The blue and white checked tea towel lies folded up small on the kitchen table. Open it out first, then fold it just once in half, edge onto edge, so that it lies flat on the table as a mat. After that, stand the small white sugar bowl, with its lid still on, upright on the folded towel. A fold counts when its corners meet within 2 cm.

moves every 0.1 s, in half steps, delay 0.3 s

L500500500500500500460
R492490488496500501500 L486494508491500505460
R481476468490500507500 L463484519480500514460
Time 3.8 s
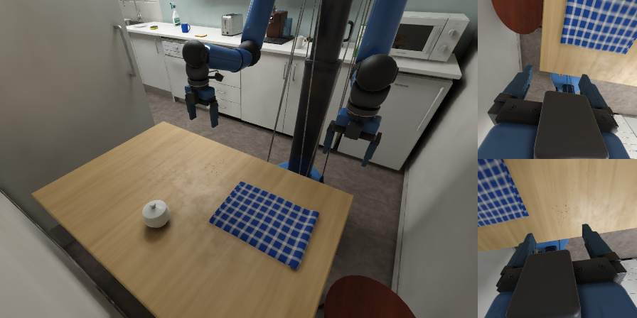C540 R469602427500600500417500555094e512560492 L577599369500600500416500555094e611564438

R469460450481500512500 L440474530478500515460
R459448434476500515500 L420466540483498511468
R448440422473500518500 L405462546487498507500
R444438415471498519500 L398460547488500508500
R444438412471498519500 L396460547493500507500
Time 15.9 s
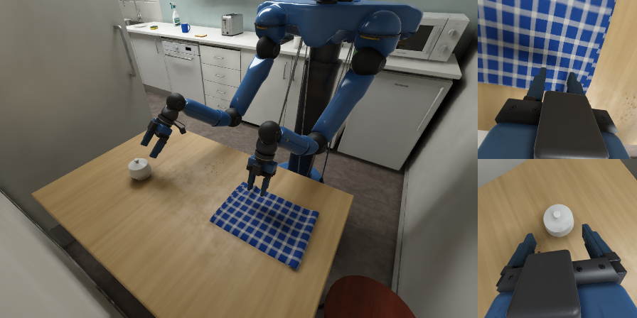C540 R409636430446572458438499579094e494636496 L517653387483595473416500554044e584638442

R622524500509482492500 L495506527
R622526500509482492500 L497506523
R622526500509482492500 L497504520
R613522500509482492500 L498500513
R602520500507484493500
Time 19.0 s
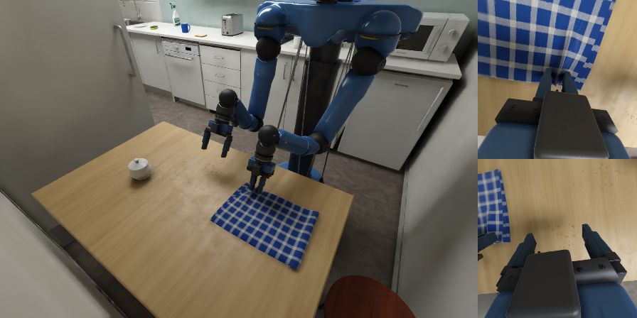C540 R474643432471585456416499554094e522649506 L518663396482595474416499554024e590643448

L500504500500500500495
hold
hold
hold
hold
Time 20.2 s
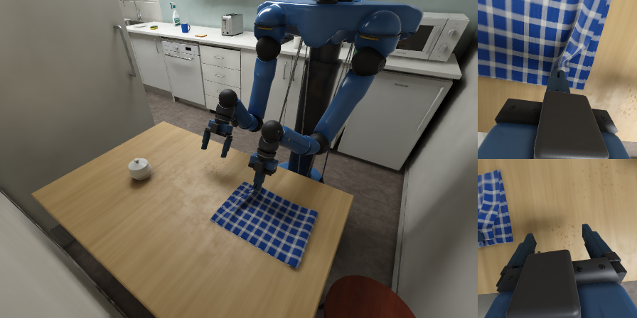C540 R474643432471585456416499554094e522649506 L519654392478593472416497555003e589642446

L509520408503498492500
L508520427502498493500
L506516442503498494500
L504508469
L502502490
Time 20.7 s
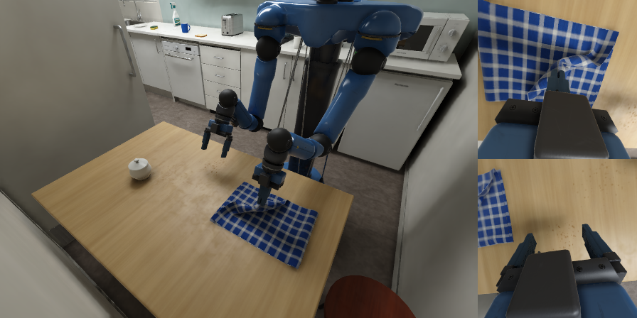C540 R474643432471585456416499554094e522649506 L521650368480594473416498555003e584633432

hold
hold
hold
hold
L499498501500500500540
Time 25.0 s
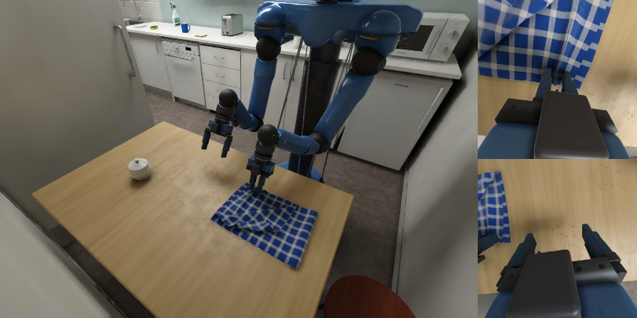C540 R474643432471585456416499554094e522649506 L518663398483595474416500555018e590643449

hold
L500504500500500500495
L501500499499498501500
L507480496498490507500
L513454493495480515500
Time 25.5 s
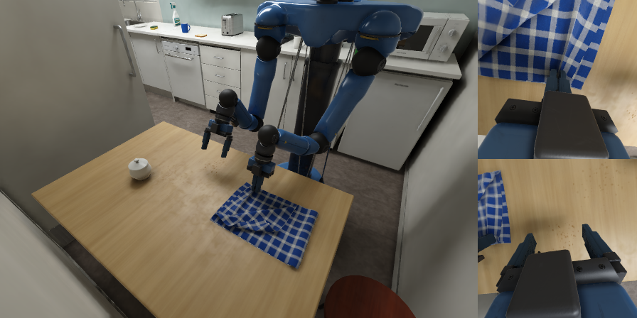C540 R474643432471585456416499554094e522649506 L518663397483595474416500555003e590643449

L519426488494470525500
L524414485495464532500
L517442489497476523500
L506480497498490507500
hold
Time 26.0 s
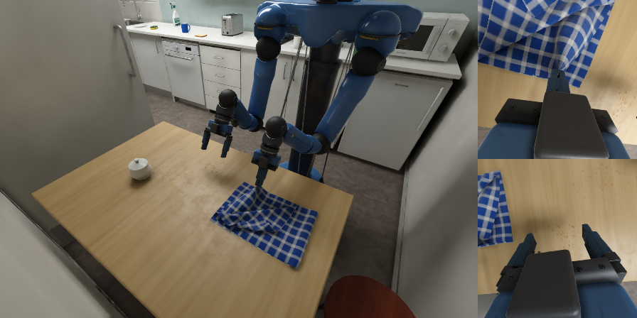C540 R474643432471585456416499554094e522649506 L521651395474591467409488540003e592644449

hold
L500500500
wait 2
R517504486504500499460 L509472495500490511500
R536508471506500497460 L520446486499476523500
R555510456503500497460 L539442474502466528500
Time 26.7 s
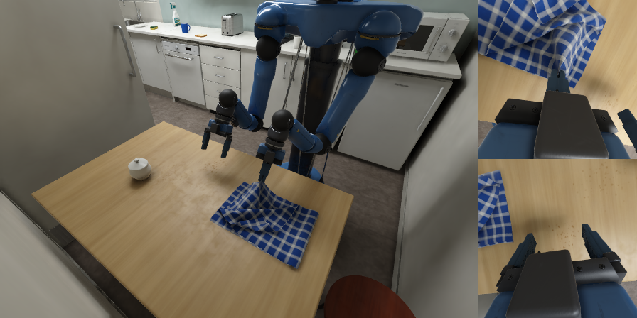C540 R474643432471585456416499554094e522649506 L523647394471589464407483533003e593644449

R565512446 L550448463508460531500
R575516437504500496465 L556454455509456533500
R581518434510502493500 L559460452512456533500
R579520436512502492500 L559464452512456533500
R575520440509500492500 L559464452513458531500
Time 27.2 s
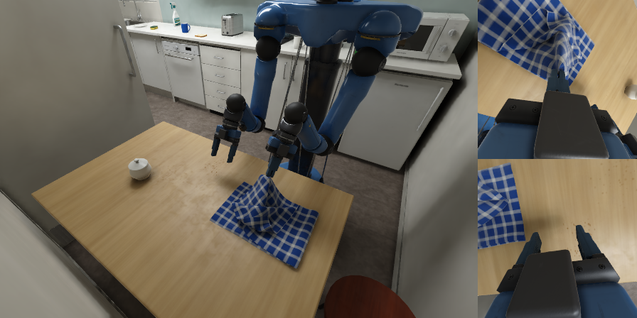C540 R485645423472586458416499554064e525648502 L530635389463583458407463510003e595645447

R568522449507500493500 L558462453515460533500
R559526458506500494500 L556462455513462534500
R548528466506500494500 L549470462512466530500
R537524475509500495500 L539476468511472523500
R520514486506498494500 L522484482507484513500
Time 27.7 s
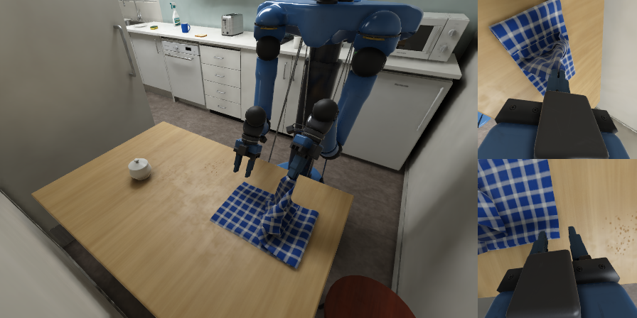C540 R505651406477591467417499555044e530644490 L546624376456576452428438469003e602645440

L506494494501496504500
R499500501500500500500
hold
hold
hold
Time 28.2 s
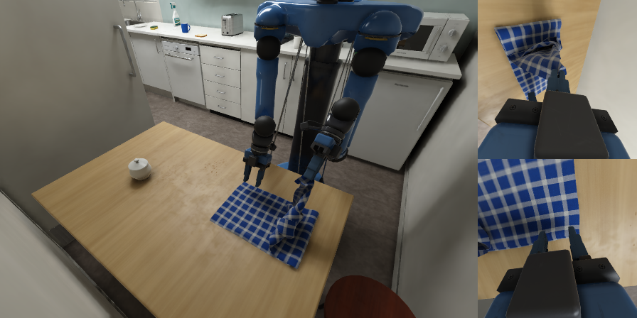C540 R514656400481594472416500555044e532642485 L555619369453571448448430451003e605644436

hold
hold
hold
R497522497
R494542494500502500500
R496538496
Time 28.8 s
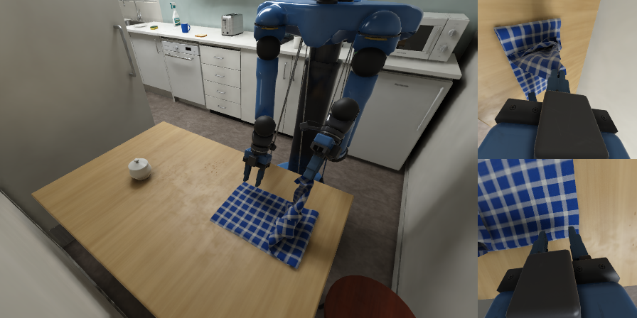C540 R514656401481594472417499555044e532642485 L555619369453571448447430452003e605644436

R499522499
R500508500
hold
R500504500
hold
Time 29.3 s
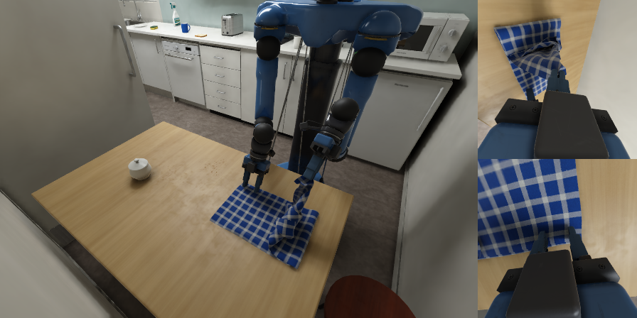C540 R513663400480594472417499556044e532643488 L555619369453571448447430452003e605644436

R500502500500500500490 L500500500500498500500
R506502497500500500490 L501500499504494504500
R510502493500500500490 L500500500507490507500
R513502490 L500498500508488509500
R513502490 L500498500510486510500
R510502493500500500490 L499500499508486512500
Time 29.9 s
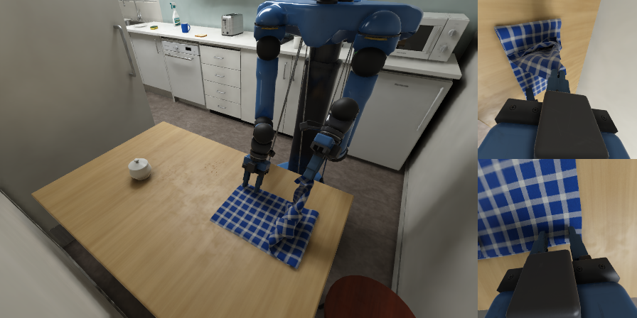C540 R513663399480594471417500556043e532643488 L555619369453571448449430450003e605644436

R509502495500500500490 L499500499507486510500
R506502497500500500490 L500500500508488509500
R504502499500500500490 L501500501508488509500
R503502500501500499493 L500500500506492506500
R501502501501500499493
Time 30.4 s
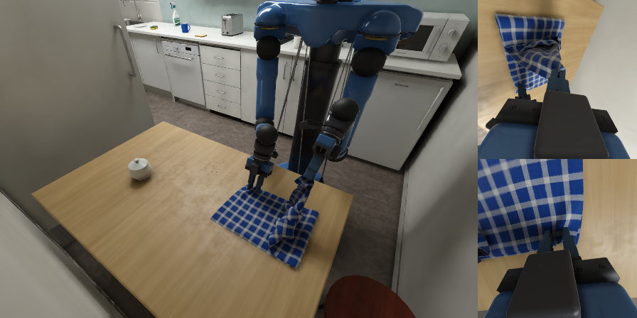C540 R516663397480594471417500556024e533642486 L555619369453571448463430439003e605644437

hold
R500502500500500500495
hold
hold
hold
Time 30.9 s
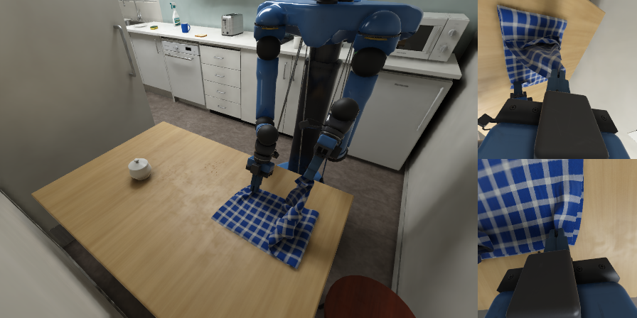C540 R516663397481594472417500556004e533642486 L555619369453571448469432434003e605644436

R489480505494498506500 L502498496503496503500
R477458511487498510500 L504496493506490506500
R463432516483500511500 L504494490507486507500
R450414520481500512500 L506494486510482510500
R434406527483500511500 L508494482511476514500
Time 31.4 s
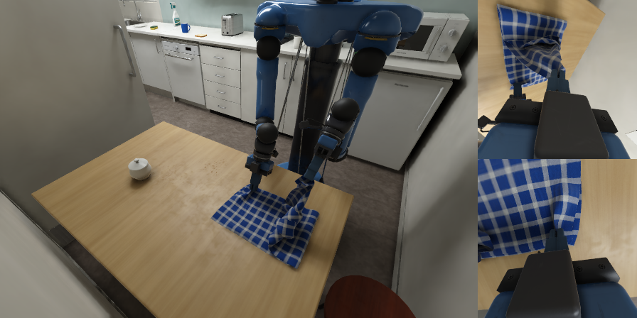C540 R515661398478592469417499555003e533643487 L555619368453571448471432432003e605644436

R421408531486500511500 L509492478514472517500
R409416534486500511500 L511490473516468520500
R400428540487500510500 L512490472519464523500
R394438543488500508500 L513488471519460523500
R391444543491502505500 L512488469519460523500
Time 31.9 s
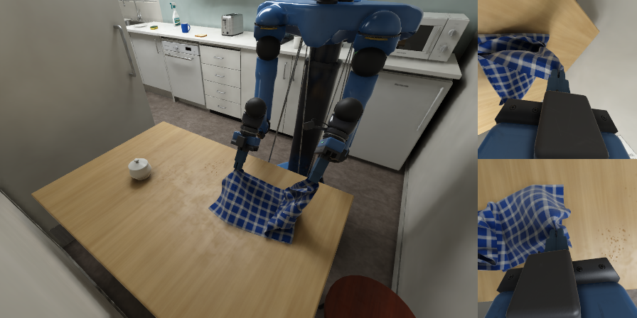C540 R500640404471584455417500555003e529643488 L557618364455571446492437423003e605643433

R390446544488502508500 L512488469518460525500
R394452548487500510500 L511490471518460525500
R411478566496500504500 L503496477516462523500
R433514583504500499500 L496504490516468520500
R474554588506500497500 L484512507511480512500
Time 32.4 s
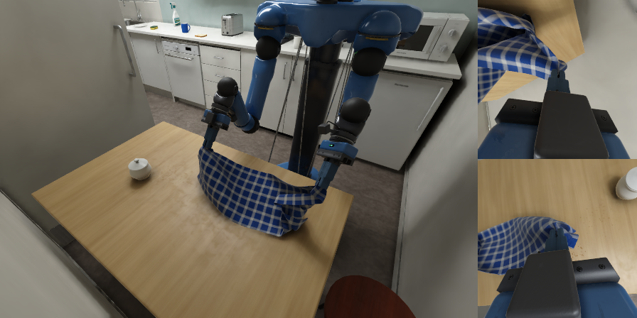C540 R468621417464576445417500555003e515641489 L560614355460572443538457418003e604640427

R513582584507500496500 L477518519506492503500
R533594579510500493500 L474522525504498499500
R536594576516500490500 L474522525504500499500
R532588569516500490500 L477520522504500499500
R528578562516500490500 L480516519503500497500
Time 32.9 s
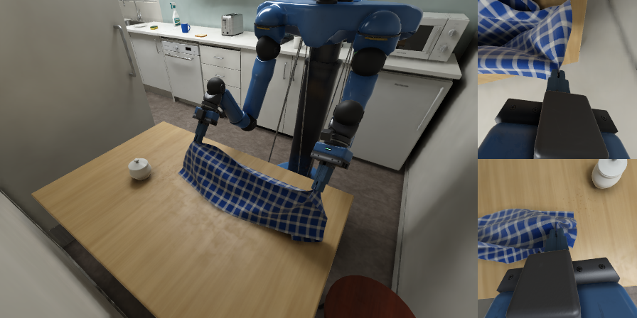C540 R459633439466578448416500555003e513647504 L557617355463574443558471424003e602639428

R524564552517502489500 L483514517503500497500
R520552542517500489500 L487512512
R520550539512500492500 L493506507
R522548535
R514534523
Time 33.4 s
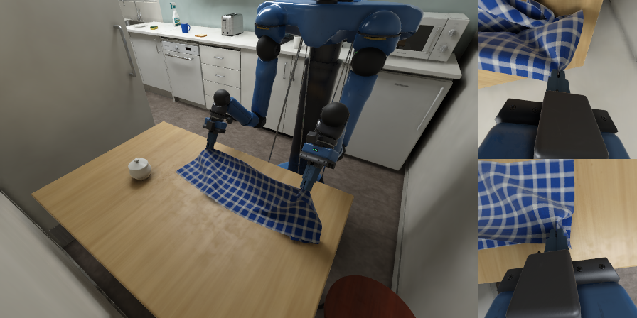C540 R467654455473588460417500555003e527653521 L551622361464576446558473423003e600641432

R504522510
hold
R499504501503500500500 L502500496500498500500
hold
hold
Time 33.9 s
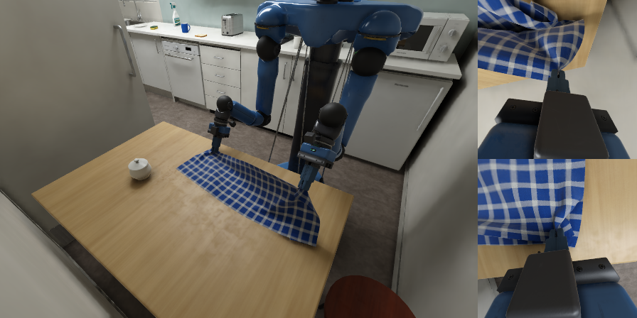C540 R471663461476589463417500555003e535654528 L550623362464576447557473423003e600641433

L503496497
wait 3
R499504501501500501540
R494504503501500501540
R491504505500500500540
R484504510500500500540
R480504514503500500540
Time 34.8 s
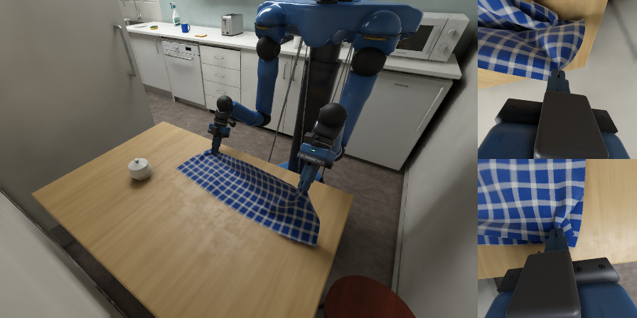C540 R471663461476590463416500555003e535654528 L550623362464577447558473423003e600641433

R478504515503500500535
R478504512 L503498497
R483502511
R486500508501502501497 L503498494
R490484504 L509498475503500497500
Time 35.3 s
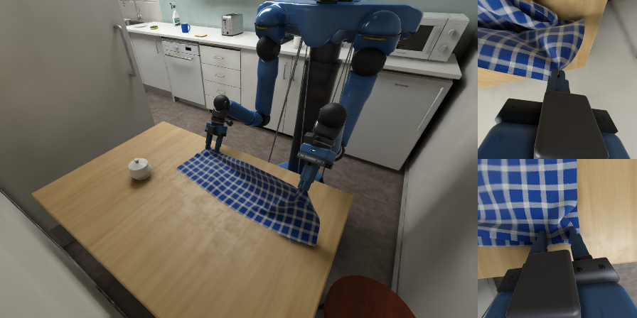C540 R467663464476590463416500555052e534654528 L550623361464577447558473423003e600641433

R497464500500502500500 L517498451504500496500
R517454483493512498500 L524498433509500495500
R539454468486526494500 L527500421510500493500
R556460458483534491500 L527498424509500495500
R566470451483534488500 L524498433507498496500
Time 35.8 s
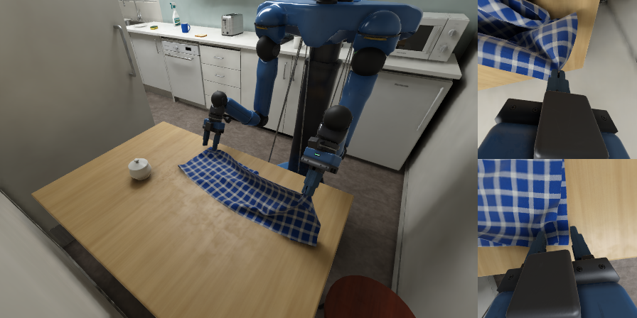C540 R465658465476590463418501557050e531654526 L552623354466579449557474422003e600639429

R569482451485534487503 L520498445507498496500
R565490458489530486500 L515498458504500496500
R540496476493518490500 L509498478
R512498492 L503500494500500500500
hold
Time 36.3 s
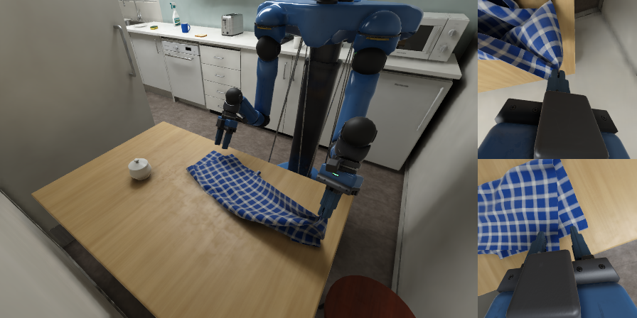C540 R482650453472587459440517578050e533654525 L559623336470584456556478420003e600630415

hold
hold
hold
hold
hold
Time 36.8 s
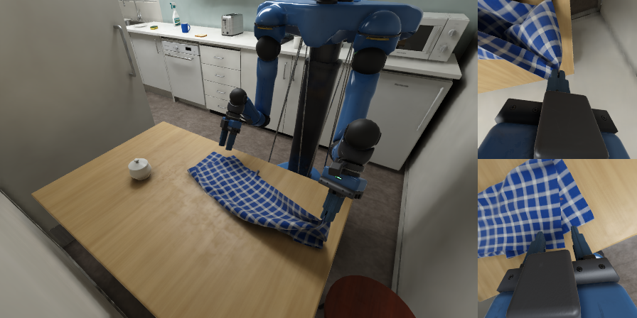C540 R485650451472587459444521581053e533654524 L559623334470585456556478420003e601628413

hold
R524516488508502509491
R547532477517506517500
R556538472519506520500
R550536474518504519500
R532534484512502510500
R510532496
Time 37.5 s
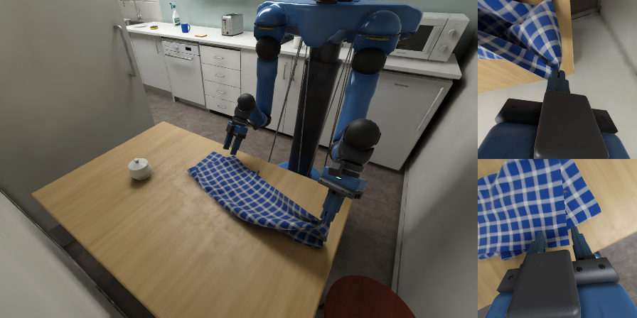C540 R491655448464587467445509583053e535654525 L559623334471585456556478420003e601628413

R500526500
R499518501 L500498500
R501510501
R501506501500500500500
hold
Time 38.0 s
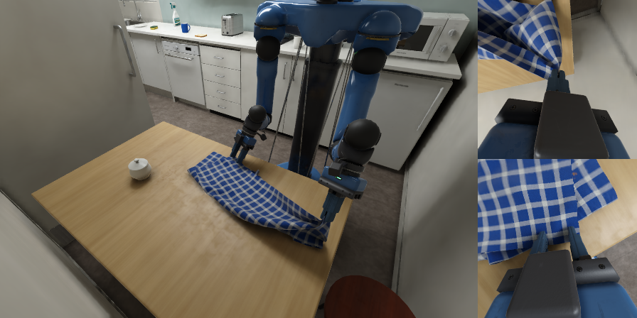C540 R497662445458587474446499584044e536654526 L559623334470585456556478420003e601628413

hold
hold
R503504497501500499460
R506504492503500500490
R506504489503500500490
R507504490500500500490
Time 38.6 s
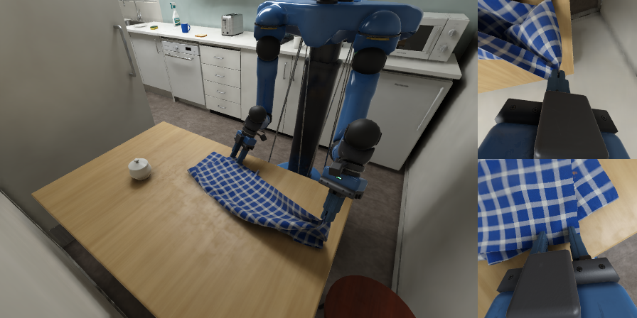C540 R497663445457586473447500585044e536654527 L560623334470585456556478420003e601628413

R506504492
R503504494501500499490
R502504496501498499490
R501504499503500500490
R500504500501500501490
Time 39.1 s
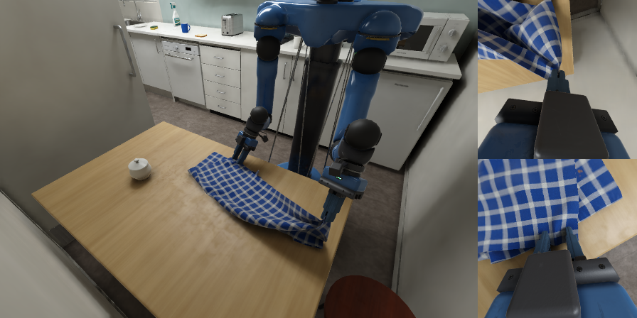C540 R498663442457586473447500585033e536654526 L560623334470585456556478420003e601628413

R499504501500500500493
R499504501501500499493
hold
R499504501500500500495
hold
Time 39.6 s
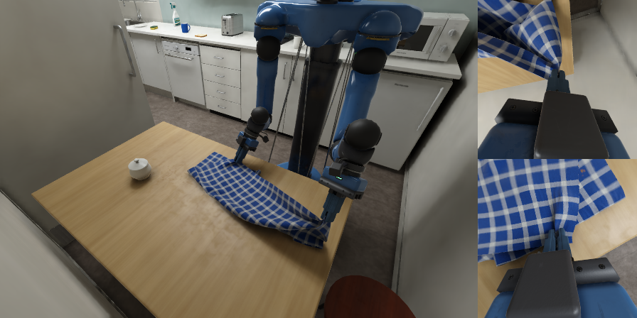C540 R499663442457586473446500584007e536654525 L560623334470585456556478420003e601628413

hold
R499506501503500500500
hold
hold
hold
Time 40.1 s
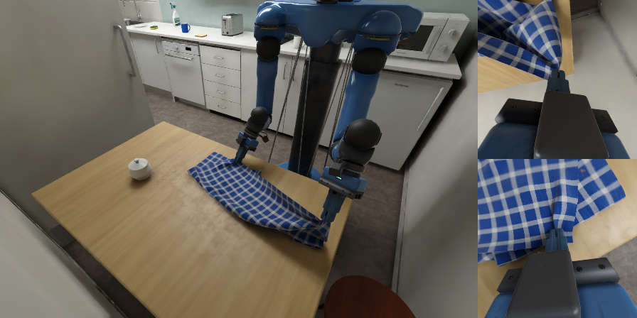C540 R499663442457586472446501584002e536654525 L560623334470585456556478420003e601628413

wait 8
R485486495496498504500 L497496500
R471462487490494507500 L494490500499500501500
R457438478490490507500 L493484501497500503500
R443422472491486505500 L491478503494500503500
R429412463494482506500 L490474501493500504500
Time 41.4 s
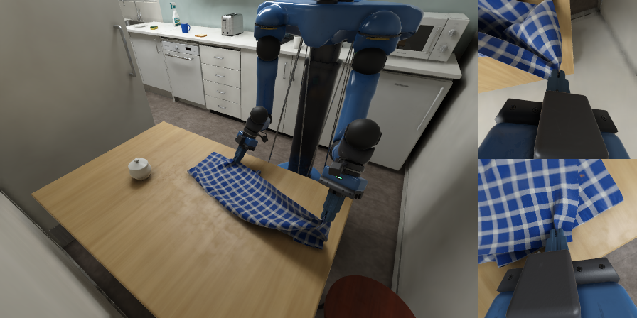C540 R497661441456585471445501584002e536654525 L559622334470585456556478420003e601628413

R419410458494480508500 L487472501493500504500
R413412455494480508500 L486470500494500506500
R411414455493480507500 L484470501494500506500
R411412452497480506500 L484466501491500505500
R412412451500480506500 L484462498491500505500
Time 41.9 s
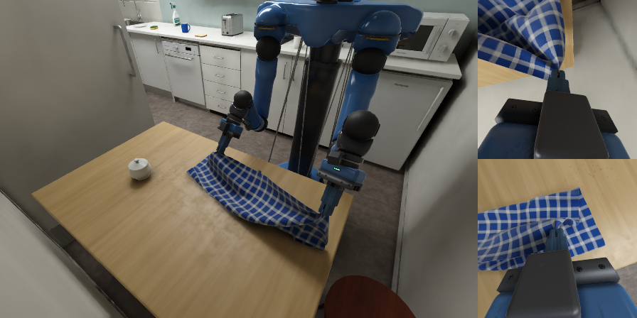C540 R479639431457580458433503574002e528651508 L556616334468581451557475421003e599627412

R418412448497482506500 L483456488491500505500
R422410444493486507500 L478450480491500505500
R427408440490488510500 L475440471491498505500
R432406437490490510500 L473432465491498505500
R438404435490494510500 L470424457491500505500
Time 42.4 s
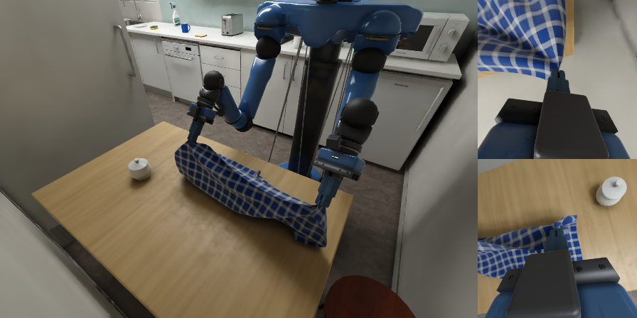C540 R455615417462577448421501561002e506637487 L552605333463575445558472423003e596624411

R442402433491498508500 L466418450490500507500
R448402431490498507500 L465412443490500507500
R451400428488500508500 L465410440490500507500
R451400428488500508500 L463406438490500507500
R452400427490500507500 L465406437488500508500
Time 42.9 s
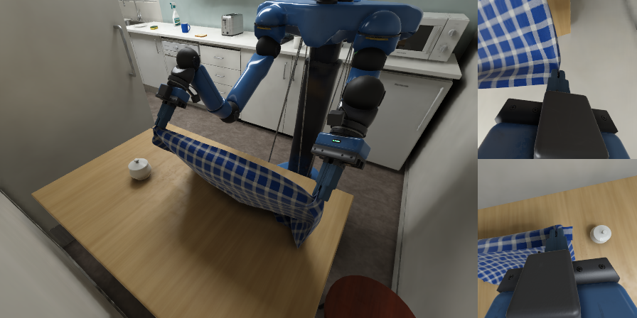C540 R437589400460569440417500555002e490616472 L543585321460569439560469426003e590610402

R451402428490500507500 L465406437488500508500
R452404429488502508500 L466410438489498505500
R456412437490502507500 L469418444490498504500
R462422445491500505500 L474426450491498505500
R469434453491500505500 L478436457491500505500
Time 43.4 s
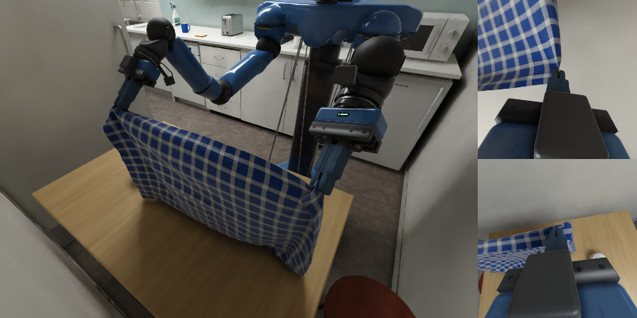C540 R423562380457561434416500555002e482588462 L532560304455560434561467428003e585584393

R473444460493502504500 L484446463493500504500
R477456467496502504500 L488458470494498503500
R482466475496502504500 L492468477496498501500
R489484488 L498482486
L503494494
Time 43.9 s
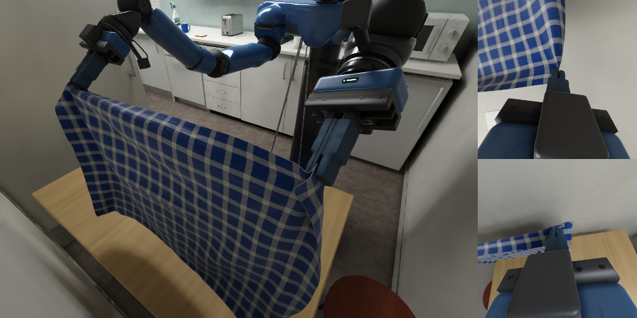C540 R413543366454555430416500555002e481559458 L525543292453554431563465430003e584558391

R499502499
hold
hold
hold
hold
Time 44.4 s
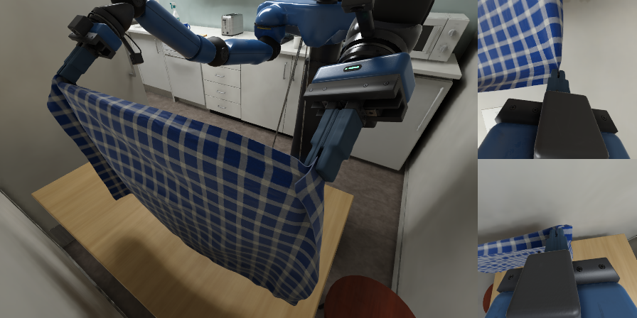C540 R412539364453553429416500555002e481549459 L524539290453553430563465431003e584549392

R499504501
hold
hold
hold
hold
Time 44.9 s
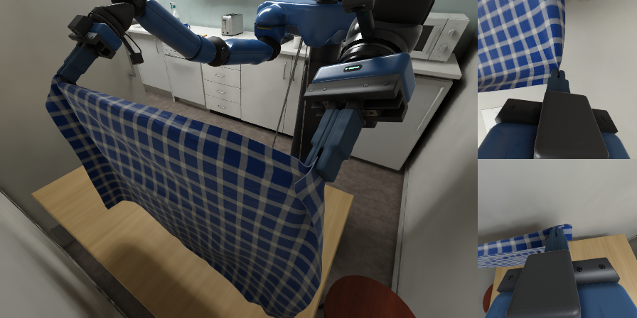C540 R412539364453553429416500555002e481549459 L524539290453553430563465431003e584549392

hold
hold
hold
hold
hold
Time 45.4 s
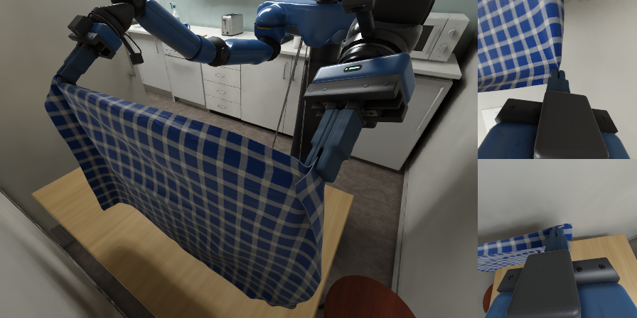C540 R412539364453553429416500555002e481549459 L524539290453553430563465431003e584549392

hold
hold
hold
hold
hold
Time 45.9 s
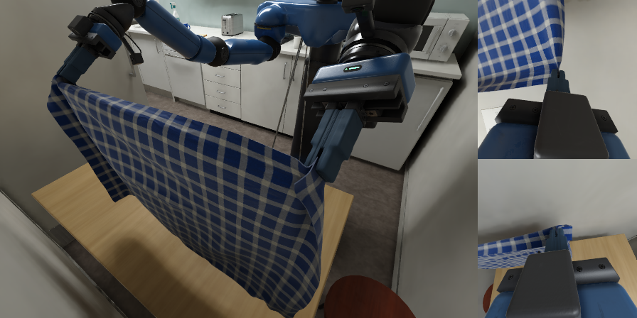C540 R412539364453553429416500555002e481549459 L524539290453553430563465431003e584549392

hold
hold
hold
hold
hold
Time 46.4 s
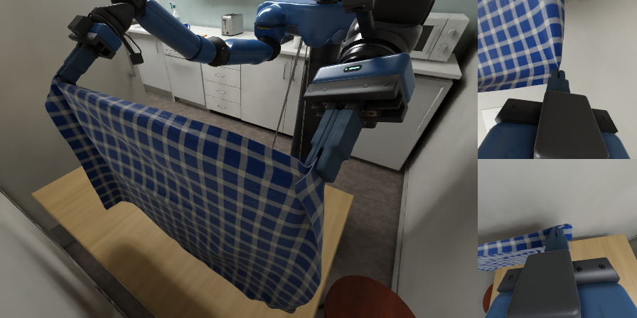C540 R412539364453553429416500555002e481549459 L524539290453553430563465431003e584549392

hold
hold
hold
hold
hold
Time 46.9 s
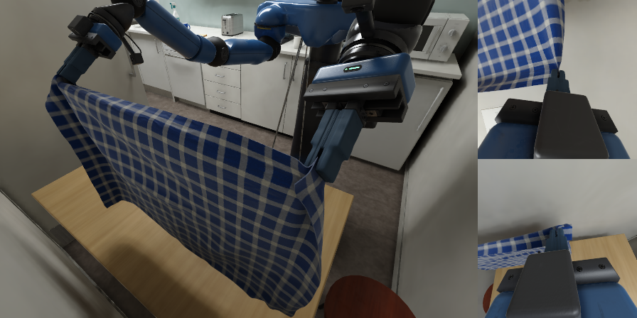C540 R412539364453553429416500555002e481549459 L524539290453553430563465431003e584549392

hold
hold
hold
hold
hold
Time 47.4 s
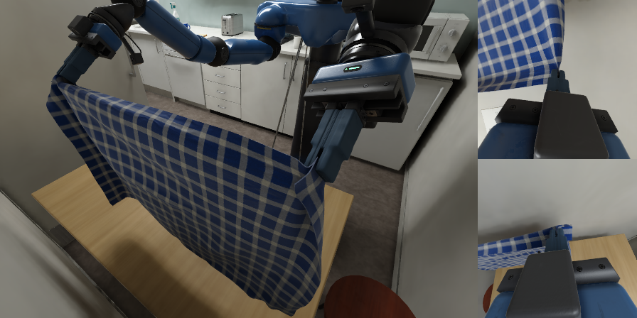C540 R412539364453553429416500555002e481549459 L524539290453553430563465431003e584549392

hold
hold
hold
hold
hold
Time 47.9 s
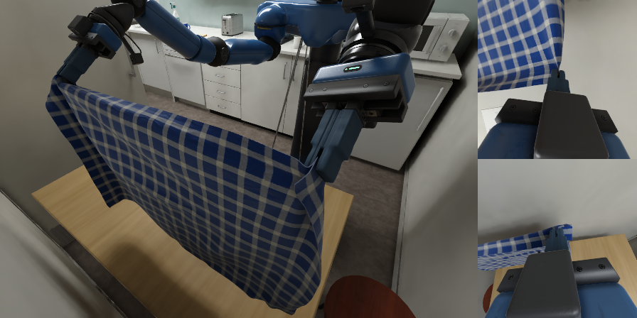C540 R412539364453553429416500555002e481549459 L524539290453553430563465431003e584549392

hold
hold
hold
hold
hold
